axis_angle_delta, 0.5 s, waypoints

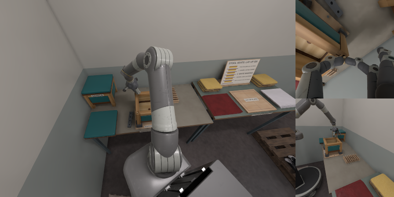R 681 -152 252, 14 -21 -97, 96 26 8, 2, tips 0 -14 158, 30 102 173, 0 11 161, -30 100 174. Base. Head -31 49. Camera 7 117 970, 56 -34 -75, -52 -85 0

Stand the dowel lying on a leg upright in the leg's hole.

position: 0.0 -0.4 1.0; rotation: 0.94 -0.07 -0.34 31.1; gripper: 0.0; thumb: 0.0 1.3 -0.8; index: 0.0 -0.4 0.2; middle: 0.0 -2.1 -1.3; ring: 0.0 -0.3 0.1
base: 0.0 0.0 0.0
head: 0.2 0.0
